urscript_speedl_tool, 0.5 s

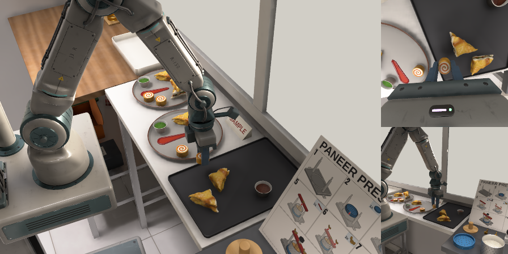R -2 838 838, 0 100 0, 26 0 -96, 30. Base. Camera 1768, -3 65 76, 100 5 0

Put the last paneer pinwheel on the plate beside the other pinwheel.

speedl(in_tool([-0.119, -0.199, 0.015, -0.01, -0.01, -0.06]), a=5)
rq_move(190)
set_base([0.000, 0.000, 0.000])
